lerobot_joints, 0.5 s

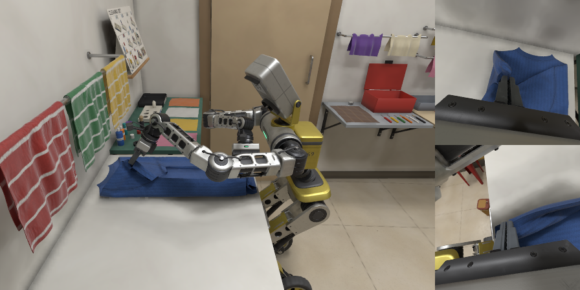R joints 85 2 -73 126 74 -74 34, 215 158 874, 1 63 -78, 100 -2 0, 2. L joints 93 17 -67 60 56 -85 35, 676 135 927, 59 3 -81, -2 -100 -5, 3. Torso joints 219. Base. Camera 399 1110 1526, -6 -88 -48, -100 5 2
{"right_j1.pos": 85.0, "right_j2.pos": 2.3, "right_j3.pos": -72.9, "right_j4.pos": 125.6, "right_j5.pos": 74.0, "right_j6.pos": -73.9, "right_j7.pos": 34.3, "right_grip.pos": 2, "left_j1.pos": 92.7, "left_j2.pos": 16.8, "left_j3.pos": -67.4, "left_j4.pos": 59.6, "left_j5.pos": 55.7, "left_j6.pos": -84.7, "left_j7.pos": 35.4, "left_grip.pos": 3, "t1.pos": 218.5, "forward.pos": 0.0, "left.pos": 0.0, "turn_left.pos": 0.0}

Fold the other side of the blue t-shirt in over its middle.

{"right_j1.pos": 81.7, "right_j2.pos": 9.8, "right_j3.pos": -73.4, "right_j4.pos": 133.2, "right_j5.pos": 71.8, "right_j6.pos": -72.5, "right_j7.pos": 34.0, "right_grip.pos": 0, "left_j1.pos": 91.6, "left_j2.pos": 8.5, "left_j3.pos": -69.4, "left_j4.pos": 55.2, "left_j5.pos": 52.1, "left_j6.pos": -84.3, "left_j7.pos": 39.4, "left_grip.pos": 1, "t1.pos": 218.4, "forward.pos": 0.0, "left.pos": -0.1, "turn_left.pos": 0.0}
